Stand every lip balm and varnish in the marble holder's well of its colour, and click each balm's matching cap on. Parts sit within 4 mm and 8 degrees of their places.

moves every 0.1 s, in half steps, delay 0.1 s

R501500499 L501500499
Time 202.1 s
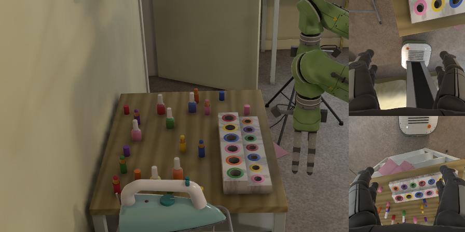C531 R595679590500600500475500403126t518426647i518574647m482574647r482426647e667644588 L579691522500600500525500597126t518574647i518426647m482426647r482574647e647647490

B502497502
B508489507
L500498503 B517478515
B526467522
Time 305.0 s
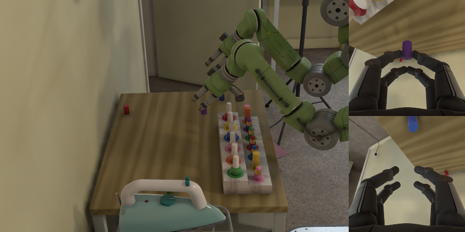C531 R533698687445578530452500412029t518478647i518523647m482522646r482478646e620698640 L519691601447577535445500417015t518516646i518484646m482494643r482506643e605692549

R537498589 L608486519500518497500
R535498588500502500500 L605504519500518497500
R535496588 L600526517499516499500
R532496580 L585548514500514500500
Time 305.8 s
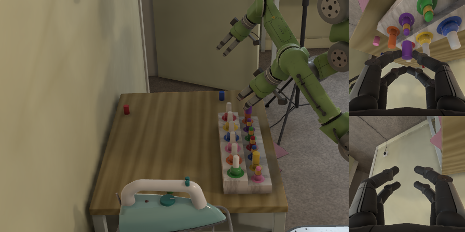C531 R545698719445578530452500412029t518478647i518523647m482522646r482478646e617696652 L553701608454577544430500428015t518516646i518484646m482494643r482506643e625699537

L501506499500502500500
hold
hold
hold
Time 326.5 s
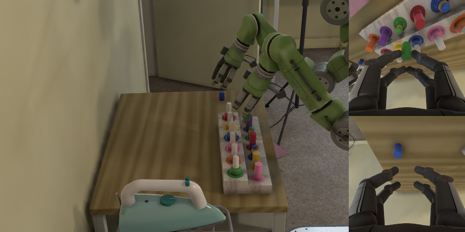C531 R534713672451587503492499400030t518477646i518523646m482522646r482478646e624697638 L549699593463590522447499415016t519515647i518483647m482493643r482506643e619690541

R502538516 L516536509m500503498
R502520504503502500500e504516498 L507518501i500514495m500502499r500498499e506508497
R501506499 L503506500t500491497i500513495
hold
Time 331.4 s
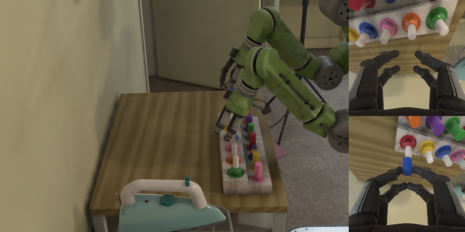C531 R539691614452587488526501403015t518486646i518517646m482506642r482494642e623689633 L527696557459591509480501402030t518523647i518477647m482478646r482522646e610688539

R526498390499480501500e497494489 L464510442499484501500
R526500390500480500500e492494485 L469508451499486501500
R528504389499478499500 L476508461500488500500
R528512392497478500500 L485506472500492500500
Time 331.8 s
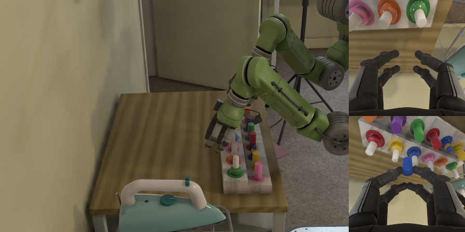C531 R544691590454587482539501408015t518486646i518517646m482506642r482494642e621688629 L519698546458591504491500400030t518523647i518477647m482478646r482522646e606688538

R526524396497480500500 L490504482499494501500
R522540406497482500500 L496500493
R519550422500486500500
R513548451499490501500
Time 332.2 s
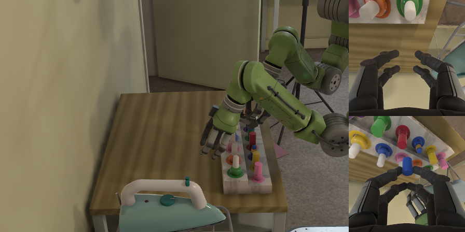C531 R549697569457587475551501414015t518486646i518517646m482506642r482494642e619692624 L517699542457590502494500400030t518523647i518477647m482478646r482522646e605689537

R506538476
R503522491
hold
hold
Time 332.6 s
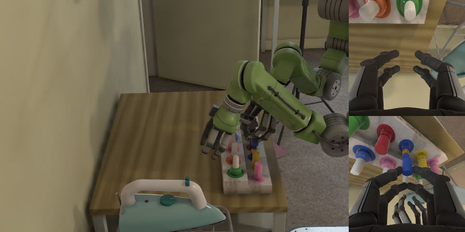C531 R550704564458587474554501416015t518486646i518517646m482506642r482494642e620695624 L517699543457590502494500400030t518523647i518477647m482478646r482522646e605689537

hold
hold
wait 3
R502498504
R500502508
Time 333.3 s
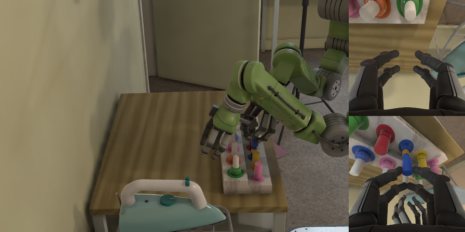C531 R550704564458587473554500416015t518486646i518517646m482506642r482494642e620695625 L517699543457590502494500400030t518523647i518477647m482478646r482522646e605689537

R500514506
R500526503
R501532501
R501532501
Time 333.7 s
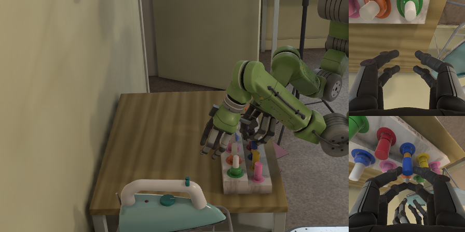C531 R550708565458587473554500416015t518486646i518517646m482506642r482494642e621698626 L517699543457590502494500400030t518523647i518477647m482478646r482522646e605689537

R503520500
hold
hold
hold
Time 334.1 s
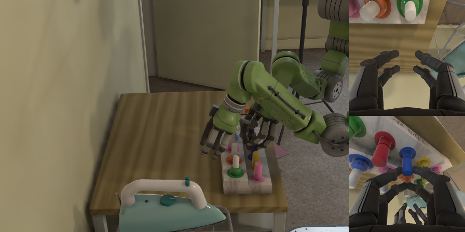C531 R550710565458586473554500416015t518486646i518517646m482506642r482494642e622699627 L517699543457590502494500400030t518523647i518477647m482478646r482522646e605689537

R501502501499500499500t500507498i500490497m500497499r500503499 Lt500494500i500505500m500504500r500495500
R501500501t501500500i500499500m500499500r500501500
Rt500499500i500501500m500501500r500499500 Lt500494500i500505500m500504500
R503500500t500499500i500502500m500502500r500498500 Lt500494500i500505500m500504500r500495500
Rt500498500i500502500m500502500r500498500 Lt500494500i500505500m500504500r500495500
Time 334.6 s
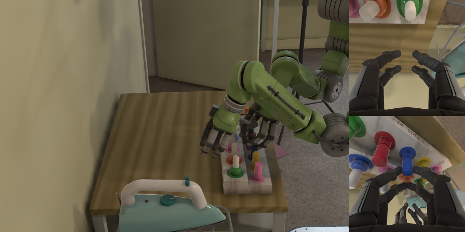C531 R550710565458587473554499416018t518484647i518519647m482507643r482493643e622699627 L517699543457590502494500400019t518517647i518482647m482481646r482518646e605689537

Rt500497500i500502500m500503500r500497500 Lt500494500i500505500m500504500r500495500
Rt500493500i500505500m500509502r500491502 Lt500494500i500505500m500504500r500495500
R501494501i500504500m500511503r500489503 Lt500494500i500505500m500504500r500495500
R502474504i500502500m500510503r500490503 Lt500494500i500505500m500504500r500495500
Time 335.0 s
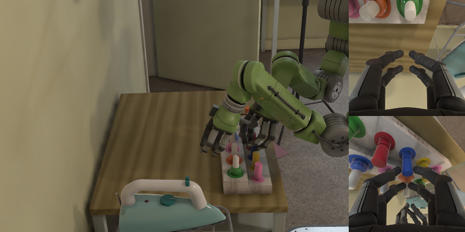C531 R550711565458587473554499416027t518479647i518522647m482513644r482487644e622699627 L517699543457590502494500400006t518509647i518487647m482486646r482512647e605689537

R503454511501502499500i500499500m500507502r500493502 L504498504i500505500m500505500r500495500
R503446538501508499500i500499500m500504501r500496501 L518492519500504500500i500505500m500505500r500495500
R502448568503516497500m500503501r500497501 L532486536500508500500i500506500m500505500r500496500
R504464592503522497500 L553482558500512500500m500505500r500497500
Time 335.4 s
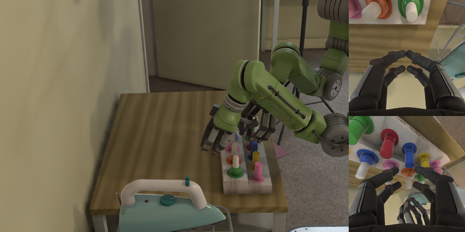C531 R550702570458587475551499414030t518477647i518523647m482521646r482479646e621694627 L519698545458590503493500400000t518505647i518491647m482491647r482506647e607688538

R506484602503526497500 L567482574500516500500t500497498i500504498m500502499r500497499
R506498607501528496500 L573486583500518500500t500496498i500506497m500504498r500495498e550494505
R505502609503528494500 L573492583501518499500e545496501
R503504607504528496500 L572502581501518499500t500495498i500507497m500505498r500494497e542502499
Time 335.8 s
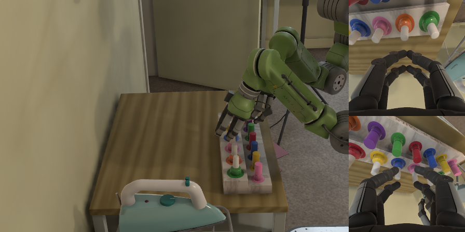C531 R551699591457589483534499406030t518477647i518523647m482522647r482478647e629693634 L533695560458590508482500402000t518505647i518493647m482492647r482506647e617688539

R503508605504526496500 L572514578501518499500e538510495
R505512597503524494500 L566528573501516499500e535516489
R506518588503522494500 L557536562501514499500i500506497r500495498
R505522562503518497500 L538538541500510500500t500496498
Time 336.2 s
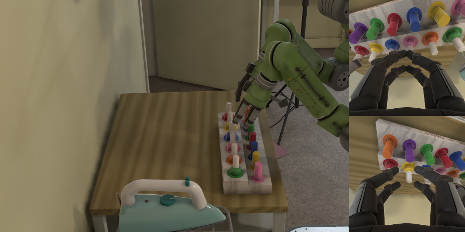C531 R552701612458590491517499402030t518477647i518523647m482522647r482478647e635693636 L547699576459590513470500405000t518505647i518493647m482492646r482505646e624691537

R503524535 L521534522
R500516514503504500500 L506524508501502499500
L501514501
L501514499t500497498i500505498m500504498
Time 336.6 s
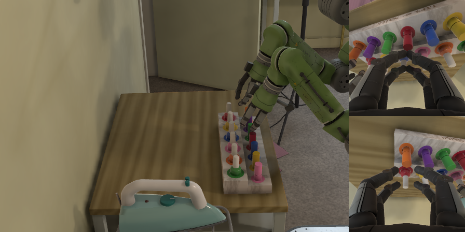C531 R552704619458591495511500401030t518477647i518523647m482522647r482478647e637694637 L550705581460590514467500406000t518505647i518493647m482492646r482505647e626694536

L501520499
L501526499
L503536500t500492496i500511495m500510495r500489495
L501538499t501488494i500518491m500517491r500483490
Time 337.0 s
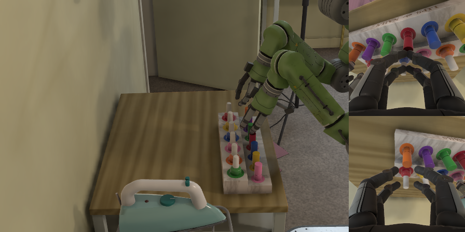C531 R552704619458591495511500401030t518477647i518523647m482522647r482478647e638694637 L551706581459590515467500406000t518505646i518492646m482492646r482505646e627695535

L499532499t501487494i500519491m500518491r500482490
L497508497
L497484497i500518493
L497480497t501488495i500519492r500483491
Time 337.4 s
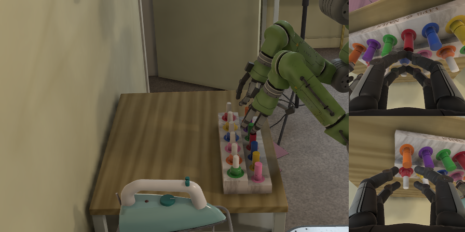C531 R552704619458591496511500401030t518477647i518523647m482522647r482478647e638694637 L551707581460591514467500406000t518504645i518493645m482493646r482504646e626694536

L499484499
hold
hold
R501504499499500501500t500503500i500497500m500497500r500503500 L501498490
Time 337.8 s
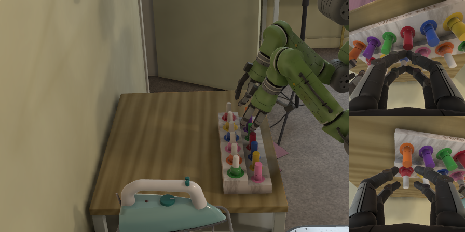C531 R552704619458591496511500401030t518477647i518523647m482522647r482478647e637694637 L550704580460591514467500406000t518504646i518494646m482493646r482504646e626694536

R500508497t500505500i500495500m500495500r500505500 L499500480499496501500
Rt500505500i500495500m500495500r500505500 L500500465499494501500
Rt500505500i500495500m500495500r500505500 L499500455500492500500t500494497i500510496m500508497r500492496
Rt500505500i500495500m500495500r500505500 L498500452500492500500t500497499i500505498m500503499r500497499
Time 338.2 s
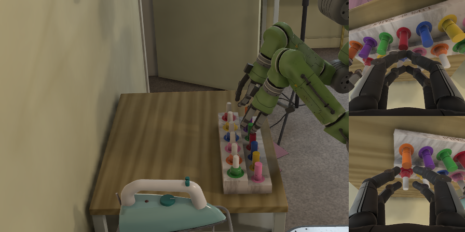C531 R552705619458591495511500401020t518482647i518518647m482518647r482482647e638695637 L550704575459590513470500405000t518504646i518494646m482493646r482504646e628694535

Rt500505500i500495500m500495500r500505500 L499500458500492500500t500498499i500505498
Rt500505500i500495500m500495500r500505500 L499500469499494501500i500505498r500497498
Rt500505500i500495500m500495500r500505500 L499500480500496500500i500505498
Rt500505500i500495500m500494500r500505500 L500500492500498500500m500503498
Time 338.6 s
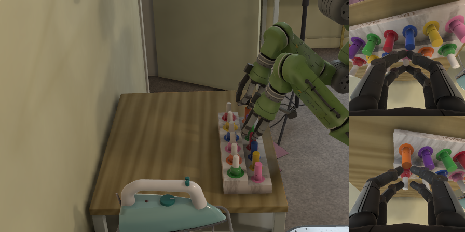C531 R552705619458590495511500401009t518488647i518513647m482513647r482487647e638695637 L550704567458590511474500403000t518506647i518493647m482492646r482505646e631694534

R501502499t500505500i500495500m500494500r500506500 Li500504498
R501510499t500505500i500495500m500494500r500506500
R501518499t500504500i500495500
R501526501t501504498i500494498m500493497r500507497 Lt500497498
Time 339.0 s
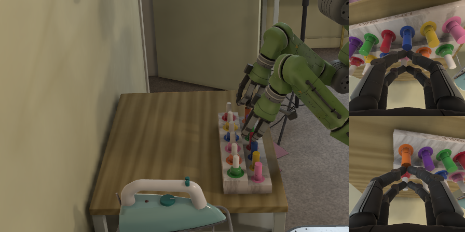C531 R552706618457590495511500401000t518493647i518508647m482507647r482493647e638696637 L549704567458590511475500403000t518505647i518493647m482492646r482505646e631694534

R501538501t501510495i500486494m500486493r500514493e517510505
R500538503t501513493i500481490m500480489r500520489
R499530501t501512495i500482492 Lt500498499
R499508501
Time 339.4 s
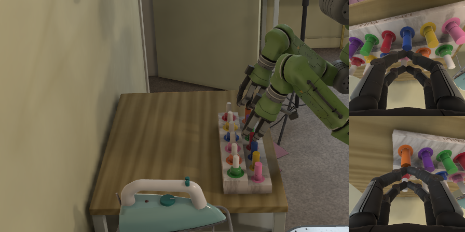C531 R552707618457590495511500401000t517495645i518506645m482505646r482495646e639696637 L550704567458590511475500403000t518506646i518493646m482492646r482505646e631694534

R499486501
R496482502
R499486501
L504498498
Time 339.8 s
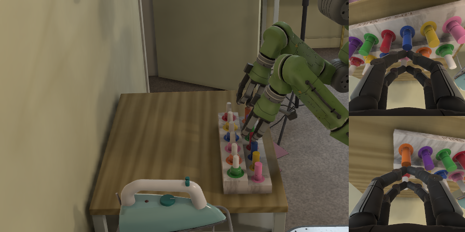C531 R552705619458591495511500401000t518495646i518506646m482505646r482495646e638694637 L549704567458590511475500403000t518506646i518493646m482492646r482505646e631694534

hold
R501500499 L503502500
R501500490 L500514500
R499500480501496501500 L500526500499498499500
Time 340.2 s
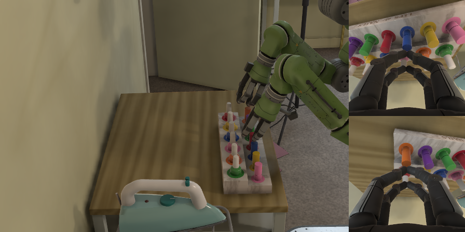C531 R552704618458590495511500401000t518495646i518506646m482505646r482495646e638694637 L550705567458590511475500403000t518506646i518493646m482492646r482505646e631695533

R499500466501494501500t500506498i500491497m500490496r500510496 L501530499
R499500455500492500500t500502499i500496499m500495498r500504498 L503536497t501495498i500506498m500506498r500494498
R497500453500490500500m500496498 L501536499t501490495i500513494m500513494r500487493
R494500459500492500500i500496498 L499530499t501487494i500518492m500517492r500483491
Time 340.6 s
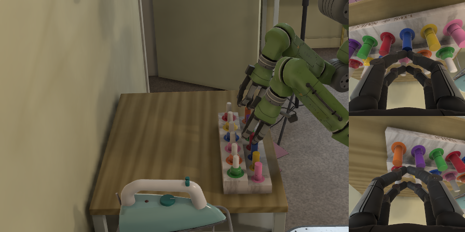C531 R552704611457590494515500401000t518494647i518506647m482506647r482494647e635694637 L550707567457590510476499403000t518506645i518493645m482492645r482505646e632696533

R493502469500494500500 L499506499m500517492
R495500479499496499500t500503498r500504498 L497484497
R498500490 L497474486501494501500t501488495r500483492
Ri500496498 L498472470500484503500i500518492
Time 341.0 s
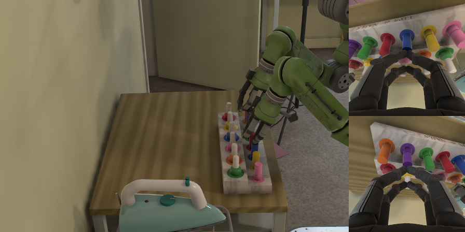C531 R551705605458591492519500402000t518494646i518506646m482506647r482494647e633694636 L549705566459591510476500403000t518505645i518494645m482493645r482504645e631694534

Rm500496498 L501488452499474501500
L501500441500470500500t500487494i500519491m500517492
L501508446500472500500r500483491
Rt500502499r500504498 L500508462500480500500
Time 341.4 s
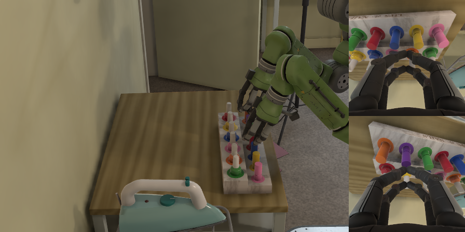C531 R552704605458590492519500402000t518494646i518506646m482506646r482493646e633694636 L549703556458591503494500400000t518505646i518494646m482493645r482504646e633694533

Ri500497499 L499504480
Lt500494497i500509496m500508497r500492496
Ri500497498 Lt500497499i500504499m500503499r500497499
hold
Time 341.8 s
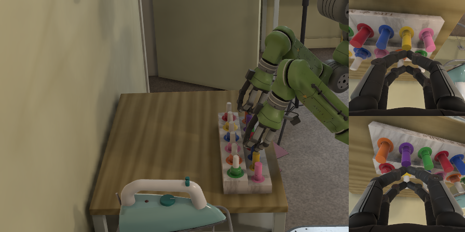C531 R551704605458590492519500402000t518493646i518506646m482506646r482493646e633694636 L549704552458591500500500400000t518505646i518494646m482493646r482504646e634694533

L501502501t500497498i500504498
Ri500497499 L500514500499498501500m500503498r500497498e508502497
L499526501
L499532501
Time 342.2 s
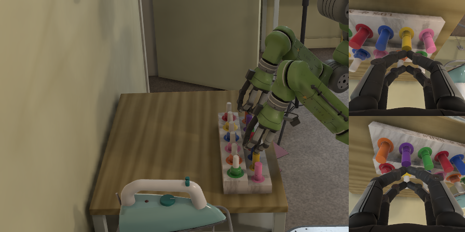C531 R551704605458590492519500402000t518494646i518507646m482506646r482493646e633694636 L549706552457590499501499400000t518506646i518494646m482492646r482505646e635695533

L501536501t501495498i500507498m500506498r500493497
L503536500t501490496i500514495m500513495r500487494
Rm500497498 L500530500t501487494i500518492m500517492r500483491
Rr500503498 L499508499
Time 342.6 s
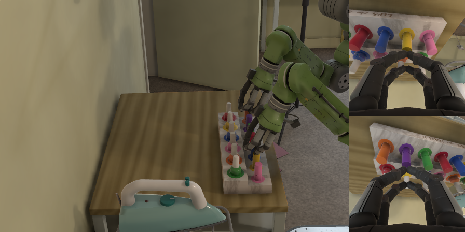C531 R552704605458590492519500402000t518494646i518507646m482506646r482493646e633694636 L549707552456590499501499400000t517505645i518494645m482493646r482504645e635695533

L497484497t501487495m500517492
L495474490500492500500r500483492
Rt500503499 L498474482501484501500t500486495i500518492m500517492
L502486469501474501500t500487494i500519491
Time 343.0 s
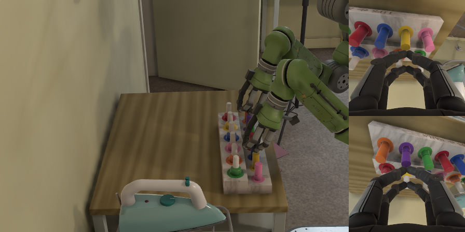C531 R551705605458591492519500402000t518494646i518507646m482506646r482493646e633694636 L548703550458591497506500400000t518504646i518494646m482493646r482504646e634693534

L501496458500466500500
L501502455499462501500r500483491
L500506456499464501500
L500508465500470500500
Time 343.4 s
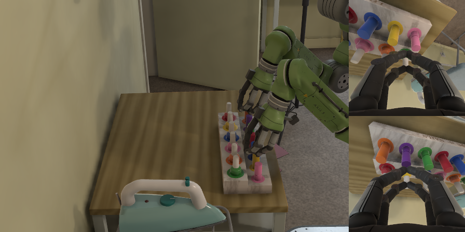C531 R551704605458590492519500402000t518494646i518507646m482506646r482493646e633694636 L549703541459590486531500405000t518504647i518494646m482493646r482504646e634693534

L501506476500480500500t501494497i500510496m500508497r500492496
L501504487500488500500t501498498i500505498m500503498r500497498
Li500505498m500503498
Lt500497498i500504498m500503498r500497498
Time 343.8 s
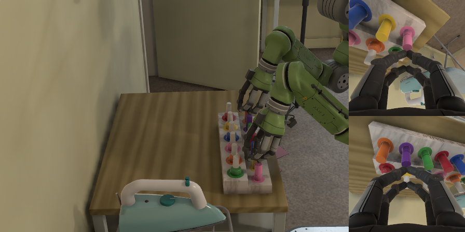C531 R551704605458590492519500402000t518494646i518507646m482506646r482493646e633694636 L549704537461590483541500409000t519506647i518493647m482492646r482505646e633693534

hold
hold
L501512501500502500500t500497498
L500526500
L500530500500502500500
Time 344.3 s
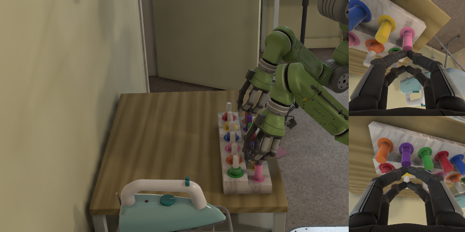C531 R551704605458590492519500402000t518494646i518507646m482506646r482493646e633694636 L548706537460590483540500408000t518506646i518493646m482492646r482505646e634695534

L503534500t500495498i500507497m500506497r500494497
L501534499t500490496i500514494m500513494r500487494
L499528499t501487495i500519492m500517492r500483491
L499506499
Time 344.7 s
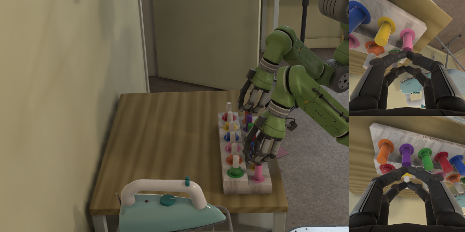C531 R552704605458590492519500402000t518494646i518507646m482506646r482493646e633694636 L549707538460590483540501408000t517504645i518494645m482493645r482504645e634695534

L499484499
L496480499t501488495r500483492
Lt500487494m500517492
L503494500499500501500i500519491
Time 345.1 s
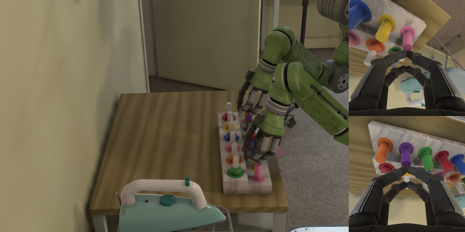C531 R551705605458591492519500402000t518494646i518507646m482506646r482493646e633694636 L548704537461591483540500408000t518504646i518494646m482493645r482504645e633693534

hold
R503502500 L503496500i500518491m500517492
R500514500500498500500 L500488500t500496497i500509495m500508496r500493496
R500526500 L500476500t500511500i500492499m500492500r500510500
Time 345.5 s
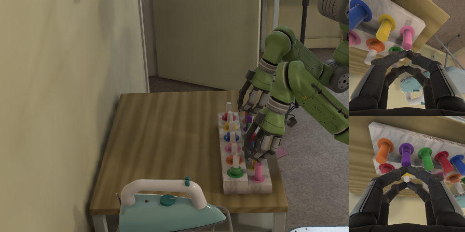C531 R551706605458590492520500402000t518494646i518507646m482506646r482493646e633695636 L548703537461590483540500408000t518505646i518494646m482493646r482504646e633693534

R499532501 L501472501t500519500i500479500m500480501r500523501
R501536501500500500500t500504498i500493497m500493497r500507497 L501474501t500520500i500478501m500479501r500523501
R501538501t501509496i500486494m500486494r500514494 L499486501t500514500m500485501
R499532501t501512494i500482492m500482491r500518491 Lt500507500
